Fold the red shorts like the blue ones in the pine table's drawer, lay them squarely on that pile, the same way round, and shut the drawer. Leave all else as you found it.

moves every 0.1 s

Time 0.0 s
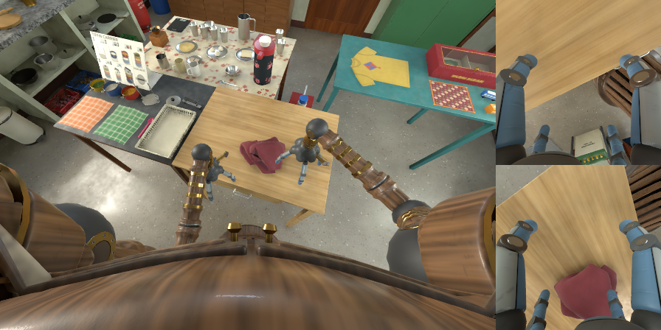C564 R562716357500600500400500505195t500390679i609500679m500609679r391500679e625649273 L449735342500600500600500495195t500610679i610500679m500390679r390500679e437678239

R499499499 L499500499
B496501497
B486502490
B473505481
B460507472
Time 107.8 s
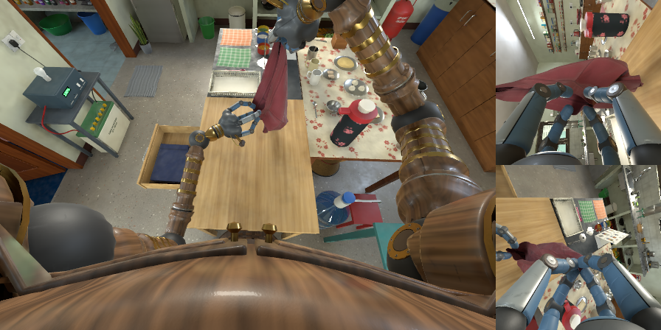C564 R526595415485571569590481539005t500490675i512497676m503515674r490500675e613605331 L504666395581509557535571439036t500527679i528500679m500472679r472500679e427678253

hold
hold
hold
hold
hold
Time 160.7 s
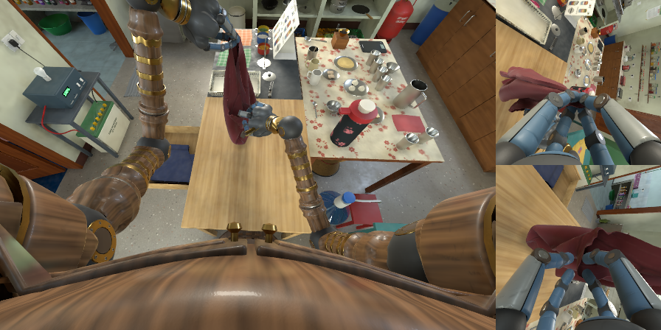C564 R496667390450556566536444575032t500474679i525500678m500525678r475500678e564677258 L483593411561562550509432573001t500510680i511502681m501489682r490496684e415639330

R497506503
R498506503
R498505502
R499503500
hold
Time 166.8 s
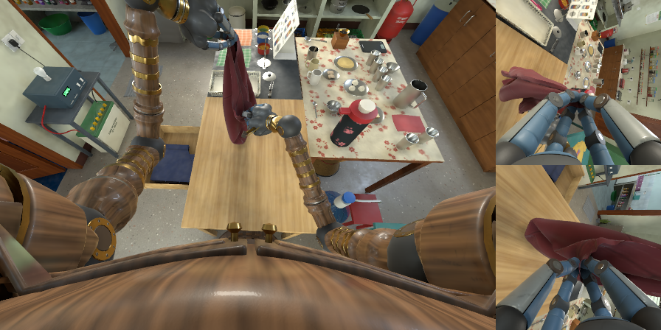C564 R497669394451557566531440574003t500491680i511504682m501513683r491501683e571675262 L482592412559562552506432573001t500510680i511502681m501489682r490496684e410638331

R512493501503496495500 L495497501499497500500e489494501
R513493501503496494500 L494497501499496499500e489495500
R514493502503496494500 L493496501499496499500e489495500
R514492502503496494500 L493497501499496499500e489495501
R514490503504496493500 L493497502499495499500e489495500
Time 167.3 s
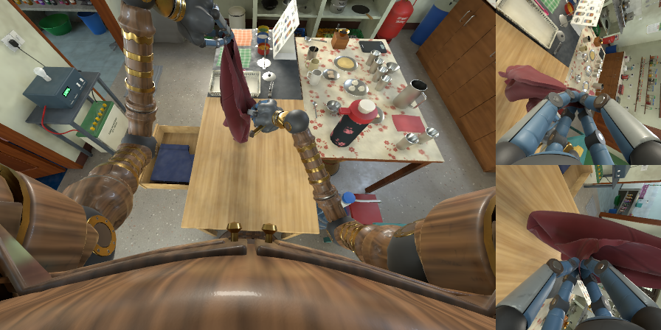C564 R504666395453558566518433572003t500491680i511504682m501513682r491501683e581673267 L478591413556562555500434575001t500510680i511502681m501489682r490496684e404635331

R515489503504496493500 L492498502499495500500e490495500
R516489503504496492500 L492498501499495500500e491495500
R516489504504495492500 L492499501499495499500e494497500
R516488504505495492500 L493498502499494499500
R517487504505495492500 L493499502499494499500
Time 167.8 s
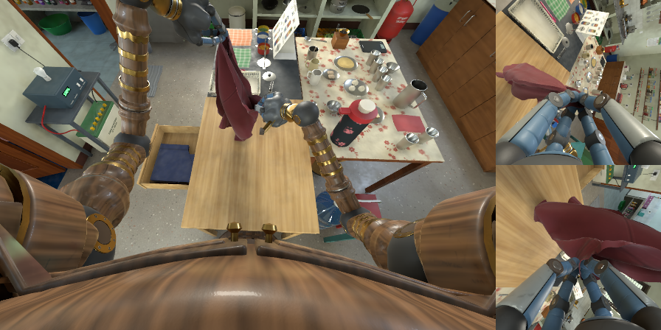C564 R512660398456560567504427568003t500491680i511504682m501513682r491501683e592668273 L474591415551563558492436576001t500509680i511502681m501489682r490496684e400633331

R517487504504495492500 L493500501499494499500
R517486505504495491500 L492501501499494499500
R516486505505495491500 L492501502498494500500
R515485505505494491500 L492502502498494500500
R516485505505494491500 L493503501499493499500
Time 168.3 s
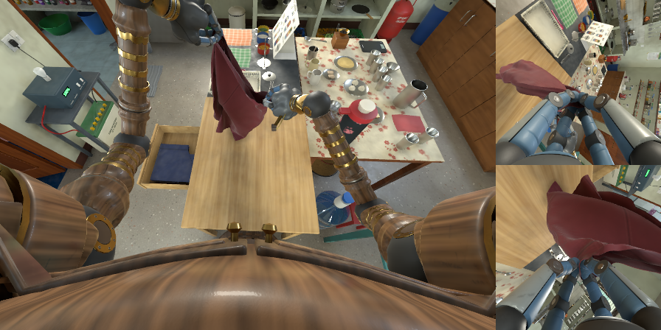C564 R521653401459561568483422560003t500491680i511504682m501513682r491501683e604660280 L469592417545564562482439577001t500509680i511502681m501489682r490496684e400634330

R516484506505495491500 L493504501499493499500
R516484506505495491500e523480514 L493504501499494499500
R515483506504496491500 L494504501499494499500
R515483506502497491500 L494505501498493499500
R514483506501497491500 L495506501498493500500
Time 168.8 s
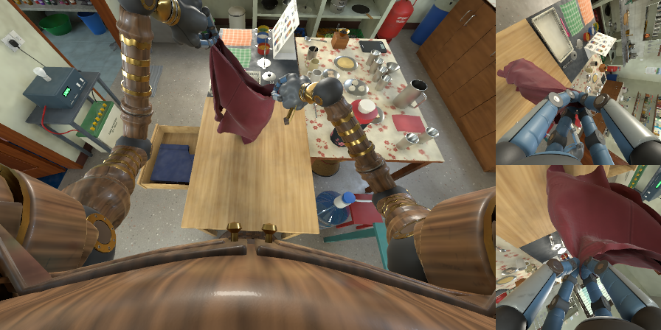C564 R530644405464563569464423552002t500491680i511504682m501513682r491501683e615650287 L465596419538565565471441576001t500509680i511502681m501489682r490496684e400636329

R514483506501498491500 L495507501499493500500
R512483506501498491500 L495507500499494499500
R512482506501498492500 L495507500499494499500
R511482506501498492500 L496507501499494499500
R510483506502498491500 L497508501499494499500
